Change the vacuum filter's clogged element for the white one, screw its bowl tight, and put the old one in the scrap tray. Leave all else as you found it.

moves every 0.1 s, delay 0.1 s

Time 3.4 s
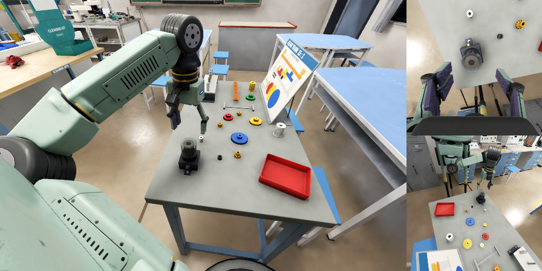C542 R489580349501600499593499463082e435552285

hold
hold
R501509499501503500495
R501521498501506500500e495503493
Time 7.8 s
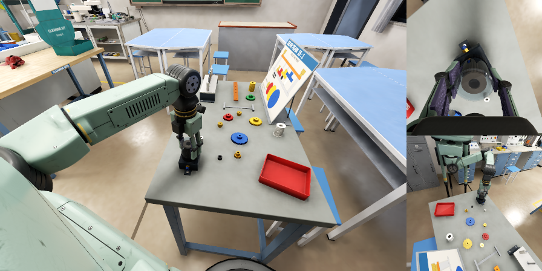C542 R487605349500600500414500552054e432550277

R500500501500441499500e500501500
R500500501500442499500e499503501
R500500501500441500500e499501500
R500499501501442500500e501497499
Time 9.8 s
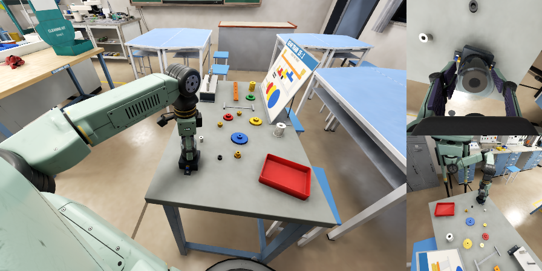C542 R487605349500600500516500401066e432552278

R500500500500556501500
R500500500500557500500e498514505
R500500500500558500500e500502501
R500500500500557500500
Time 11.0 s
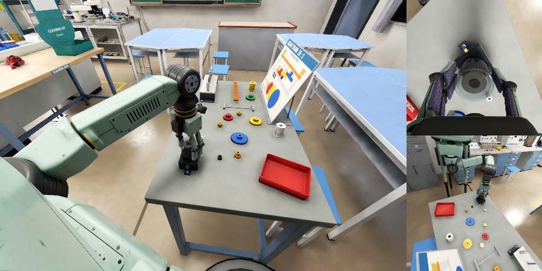C542 R487605349500600500432501573066e430559280

R500500500501557500500e500499499
R500500500500558500500
R500499500500557501500e500500501
R500501500500556500500e501497500
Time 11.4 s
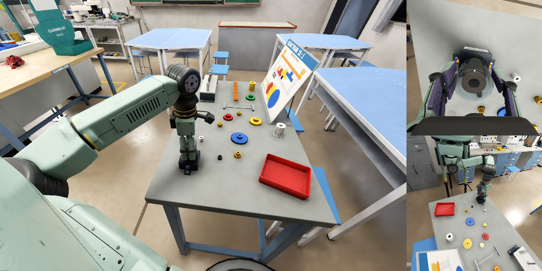C542 R487605349500600500507500600066e430560281

R500500500500557500500
R500500500500557500500e501496499
R500500500500557500500e501497500
R499500500500554501460
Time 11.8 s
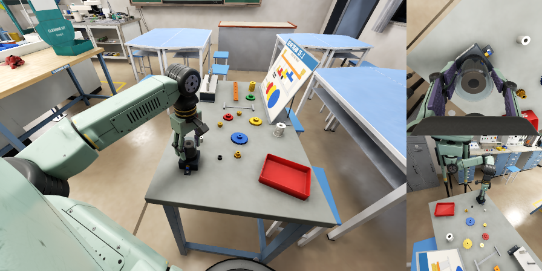C542 R487605349500600500577500564066e431560281

R500500500500537500460e499506502
R500501500500512500460e501495499
R500500500500482500460
R500499500500457500460
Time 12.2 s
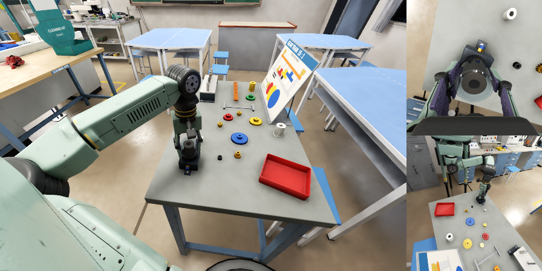C542 R487605349500600500596500530055e430560281

R500499500500444500490
R500499500500440500490e505476492
R500499500500442500490
R500499500500442500500e504486496
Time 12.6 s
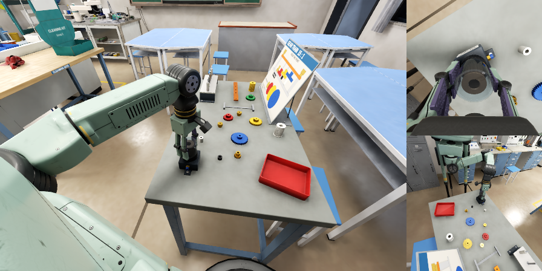C542 R487605349500600500546500589054e432552278

R501499500500442500500e499502500
R501499500500442500500e500502501
R501499501500442500500e499504502
R501499501500441499500e500499500
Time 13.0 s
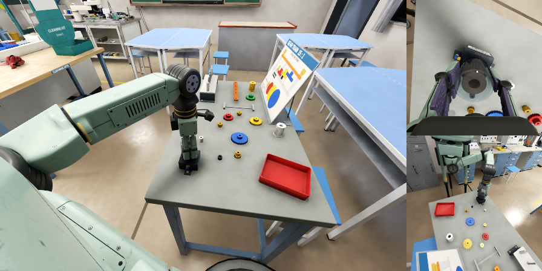C542 R487605349500600500476500597054e433550277

R501499501500441499500e499503501
R501499501500442499500e500500500
R501499501500442500500e500500500
R501499502501441500500e500499500
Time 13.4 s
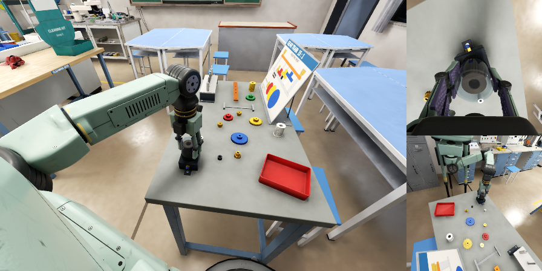C542 R487605349500600500407500537054e432550277

R500499502501442500500e499503501
R500499502501441500500e500501500
R500499502501442500500e499503500
R500499502501441500500e500500500
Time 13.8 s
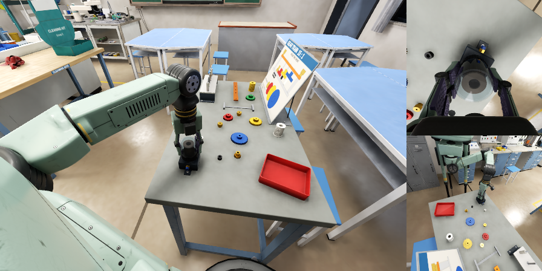C542 R487605349500600500410500457054e432550278

R499498502501440500500e501496499
R499498502501441500500e501498500
R499498502501440500500e500498499
R499497501501442500500e500502501
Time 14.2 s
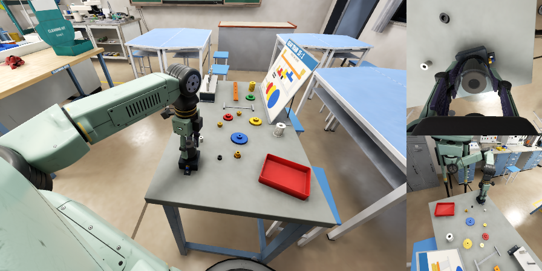C542 R487605349500600500472500404054e432549277

R499497501500442500500
R499497501500446500500e502493498
R499497501500464501500
R499497501500485501500e500500500
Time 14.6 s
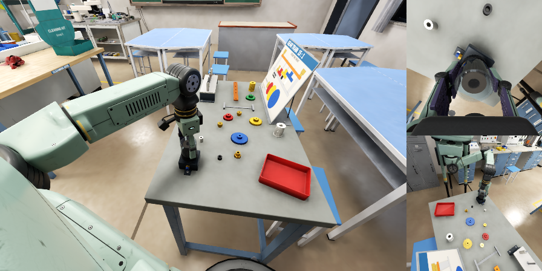C542 R488605349500600500548500412054e433548277

hold
hold
R499498500500502500512
R499499500500507500500
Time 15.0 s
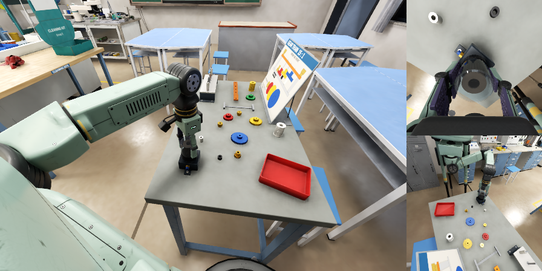C542 R488604349500600500553500415054e433548277

R499501500500526500500
R500501500501545500500
R500501500500556500500
R500500500500558501500
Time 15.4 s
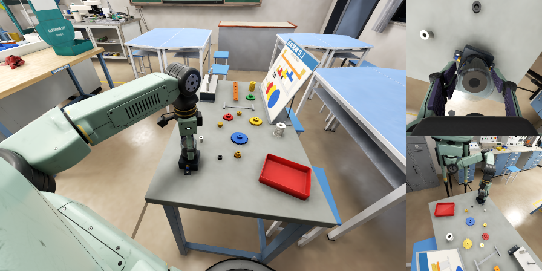C542 R487604349500600500511500401066e432551278

R500500500500557501500
R500500500500557500500
R500500500500558500500e499506502
R500500500500558500500
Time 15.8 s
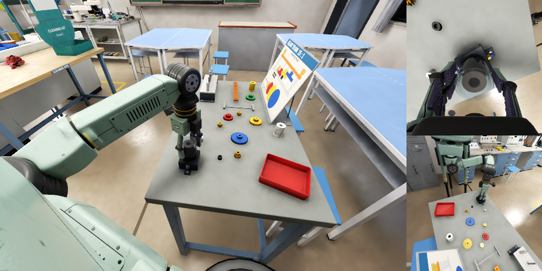C542 R487604349500600500434500424066e431559280

R500500500500558500500e500499500
R500501500500557500500e500498499
R500500500501557500500e500499499
R500500500500557500500e500498499
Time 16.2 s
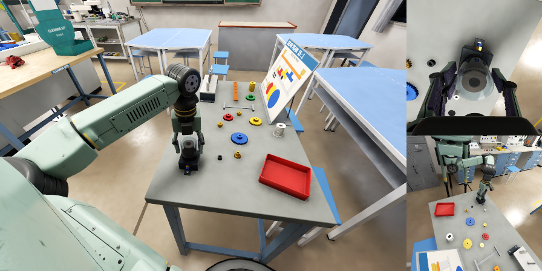C542 R487605349500600500400500497066e431559281

R500500500500557500500
R500500500500558500500e500499500
R500500500500557500500e500498499
R499500500501557501500e500499499
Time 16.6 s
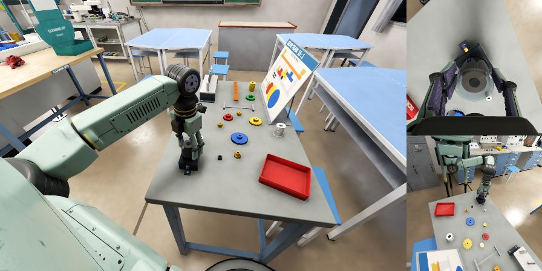C542 R487605349501600500430501571066e430560281

R500500500500558500500e500498499
R500500500500558500500
R500500500500558500500e500500500
R500500500500557500500e500498499
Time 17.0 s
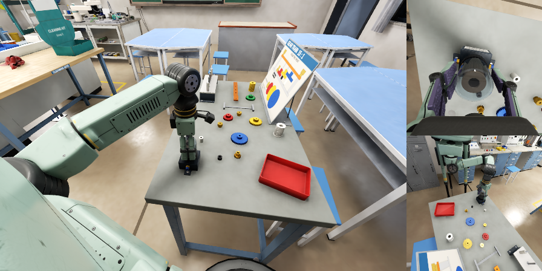C542 R487604349500600500505500600066e430560281

R500499500500558500500e500498499
R500500500500554500460e501495499
R500501500500537500460
R500500500500513500460
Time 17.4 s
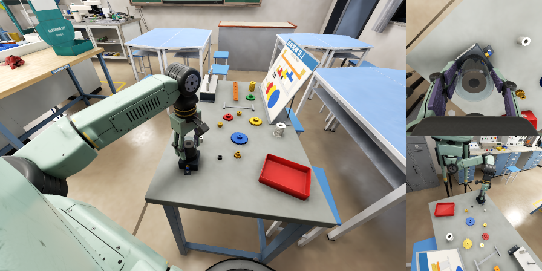C542 R487605349500600500574500567063e431559280

R500500500500482500460
R500499500500456500490
R500499500500443500490
R500499500500442500490e505478493
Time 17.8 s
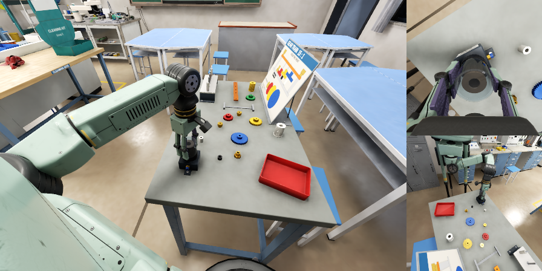C542 R487605349500600500547500588055e431556279

R500500500500442500500e503486495
R500500501500442500500e502494499
R500500501500441500500e502495499
R500500501500441500500e500499500
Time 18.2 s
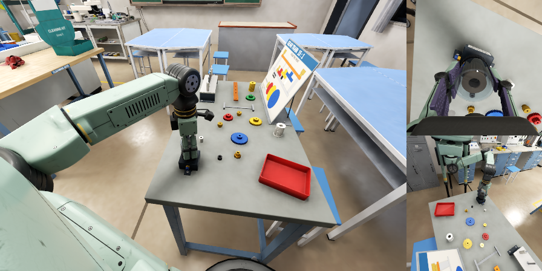C542 R487604349500600500476500597055e432550277

R500500501500441500500e500499500
R500500501500442500500e499503501
R500500501500442500500e500501500
R500500501500441500500e499504501
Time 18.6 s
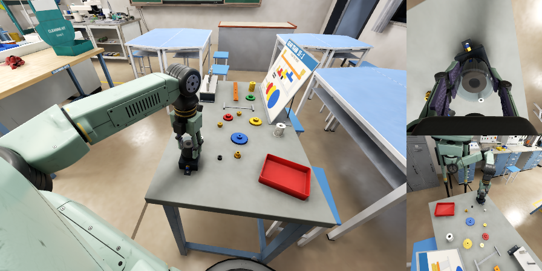C542 R487604349500600500407500538054e432550277

R500500501500442500500
R500500501500440500500e499501500
R500499501501440500500e500499499
R500499501501441500500e498504500
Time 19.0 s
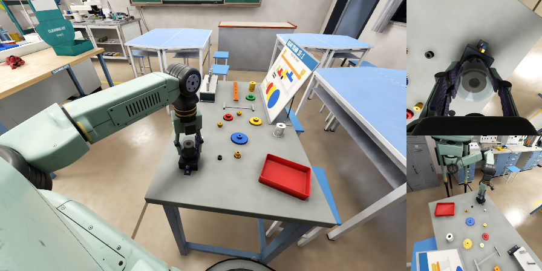C542 R487604349500600500410500457054e433549277

R500499501501441500500e500498499
R499498501501442500500e499503501
R499498501501442500500e501497499
R499497501501441500500e501498499
